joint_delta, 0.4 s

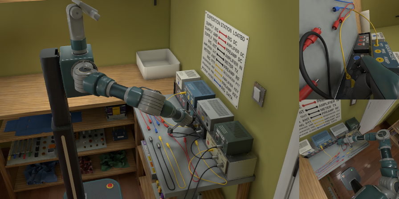R joints 86 44 -127 84 26 10 5, 626 -129 37, 65 5 -76, -3 100 5, 2, tips 18 34 107, 19 57 108, 6 46 62, -10 43 56, -22 42 51. Torso joints 728. Base. Camera 72 -1411 1031, 19 84 -51, 97 -23 -1

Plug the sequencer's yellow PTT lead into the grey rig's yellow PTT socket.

R502499500498500500501498t502524485i504479484m500500499r500500500l500500500 B500500500
